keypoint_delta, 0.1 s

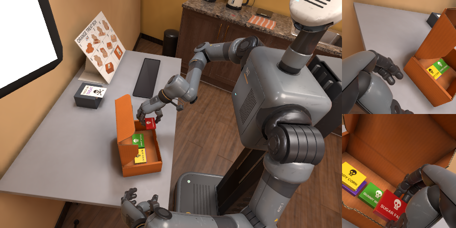R -13 684 583, -1 100 0, -98 -1 -21, 41, tips 16 16 123, 26 73 124, 6 73 124, -15 71 121. L -8 677 248, 38 59 71, 92 -29 -25, 60, tips 17 -8 124, 27 -85 125, 6 -85 124, -16 -85 121. Base. Camera 804, 9 73 68, 99 -12 0

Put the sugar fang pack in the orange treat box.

R486509470485500496513500502t501511499i500494499m500497500r500498500 L500500500496501502504499499t500500500i500500500r500500500 B500500500
